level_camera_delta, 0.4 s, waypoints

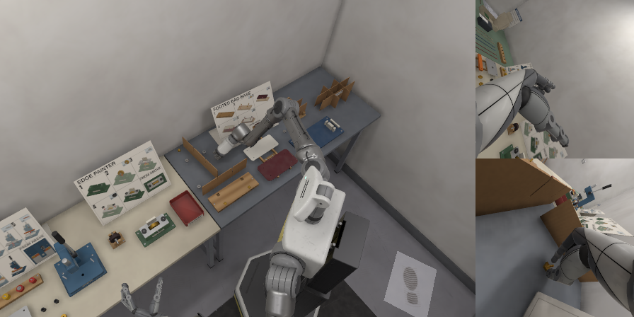R -37 1708 1124, -35 91 20, -63 -7 -77, 7, tips 16 34 134, 17 67 135, 7 47 80, -11 44 71. L -276 1247 280, -18 -17 97, 98 -2 18, 104, tips 9 10 133, 25 -112 135, 7 -113 135, -11 -113 131. Base. Camera 1735, 4 84 54, 100 -4 0

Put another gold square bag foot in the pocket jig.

R500501500500500500494t500504500i500496500m500500500r500500499 L500500500 B500500500
